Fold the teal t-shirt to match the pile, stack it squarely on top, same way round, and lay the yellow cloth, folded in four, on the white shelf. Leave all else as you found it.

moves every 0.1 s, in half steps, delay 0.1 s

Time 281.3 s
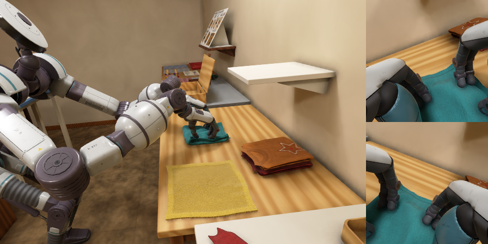C523 R513615476502597526600495509041t522527653i530589654m506589654e411588373 L512617501507597475400505492040t521472653i530412655m506412654e398618573

R500506502 L500504500
R500506502 L502504500m499498500
L502504500
R500504500 Lt501501500
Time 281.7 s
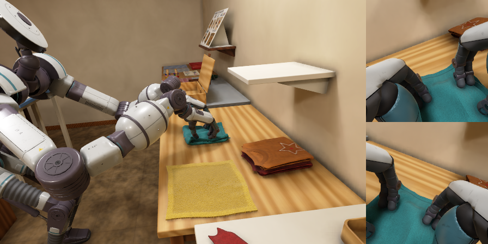C523 R514615477503597526600495509041t522528653i530589654m506589654e411588374 L512617501507597475400505492040t521472653i530412655m506412654e398618573

L500504500
Rt500499501 Lm500499501
hold
L502504500
hold
Lm500499501
R502504502
Rm501501500 L500504500
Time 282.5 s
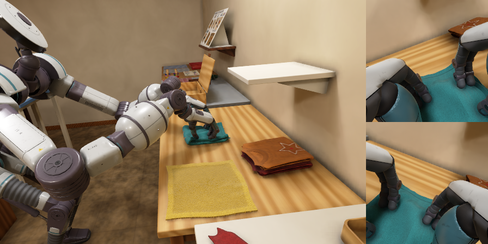C523 R513616477502597526600495509041t521528654i530589654m506589654e411588374 L512618501507597475400505492041t522473653i530412655m506411654e398618573

hold
R500504500
Rt500499499
L502506500
Lt500501500
R498506502m499500501 L498506498m500498501
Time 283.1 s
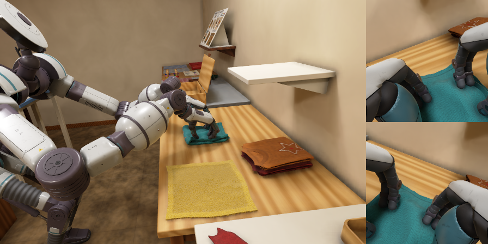C523 R513616477502597526600495509041t521528653i530589654m507589654e411588374 L512618501507597475400505492041t522473653i530412655m506411654e398618573

R492506500 L492504498
R488504500t500503500i500498500m499499500 L486506498500500500500
R484504500t500506499i500496499m500498499 L484506498
R482504500t500505500 L482506498
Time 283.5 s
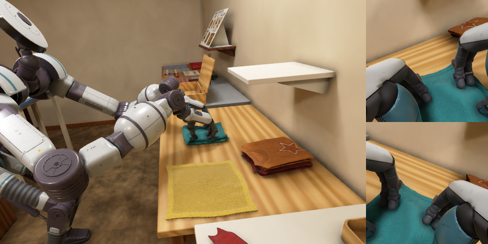C523 R512616477503597526599495509038t522530652i530588654m506589655e410589373 L510618501508597475401506492042t522473653i530412655m506409655e397619573

R480504498t500502500i500498500m500498500 L480506498m500501500
R480504498t500498501m500499500 L478506496
R478504498m500499500 L478506496m500502500
R476506498m500499500 L476506498t500501501
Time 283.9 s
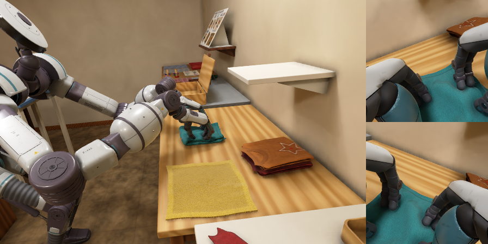C523 R507616476503597526599495509032t522534652i530585654m506587654e408589371 L505618500508596475401506492041t522472653i530412655m506409655e395621574

R476506498 L476508498m500502500
R474506498t500497500 L474508498
R474506498 L472506496m500502499
R474506498i500501500 L472506496t499502500
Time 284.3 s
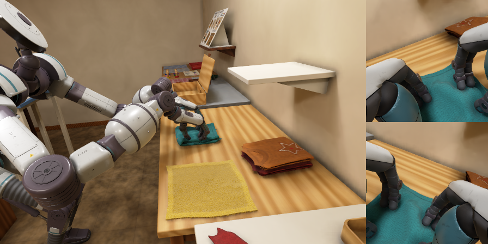C523 R502616476503597526599495509033t522533652i530585654m506587654e406590368 L500618500508596475401506492041t522472654i530412655m506410655e393623576

R472506498t499497501 L472508496
R472506498 L472506496
R470506500 L472506496
R470508498 L472508496
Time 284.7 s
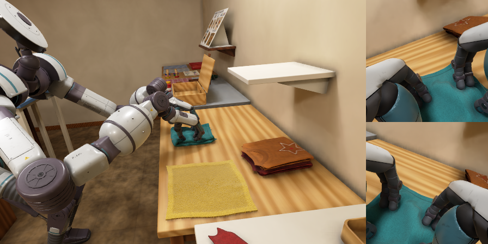C523 R496616475503597526599495509034t522532653i530586654m506587654e403591365 L494618499508596475401506492040t521472654i530412655m506411654e390625577

R470506498 L472508496m500501501
R472506498 L470508496
R472506498 L470508496
R472506498 L472508498
